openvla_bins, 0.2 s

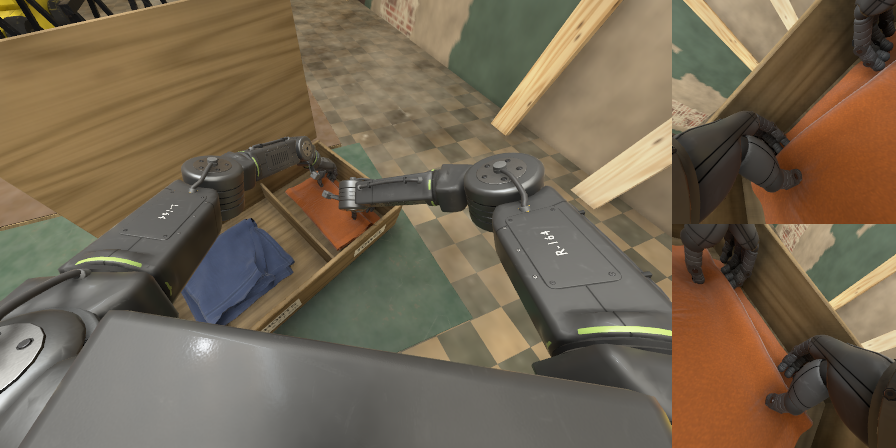R 73 -38 737, -3 58 82, 51 -69 51, 32, tips 13 17 105, 17 61 105, 3 61 105, -10 62 103, -23 64 92. L -34 -152 808, -5 56 83, -79 49 -37, 31, tips 13 -17 104, 18 -62 106, 4 -60 104, -10 -62 102, -24 -64 92. Base. Head 8 58. Camera 637, 0 -53 -85

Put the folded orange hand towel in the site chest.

128 128 128 128 128 128 80 129 133 128 128 124 128 128 124 128 128 123 128 128 125 128 128 128 128 128 128 128 88 129 124 129 128 134 128 128 135 129 128 132 128 128 131 128 128 128 128 128 128
